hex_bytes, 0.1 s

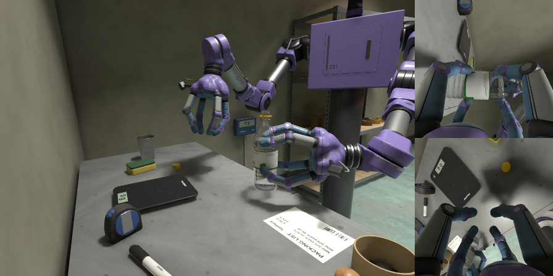R -14 153 736, -18 96 -23, 89 26 37, 49, tips 0 -35 178, 34 0 178, 0 33 178, -33 0 178. L 150 192 579, -96 0 29, -21 -71 -67, 79, tips 0 49 177, 51 1 177, -2 -50 177, -51 -1 177. Camera 1173, -1 24 97, 100 5 0

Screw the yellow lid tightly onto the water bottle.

8E07BD8A07FC8157F3BC38008008008008008008008008008008008008008007FF800800800AB1800800800800800800800800800800800800
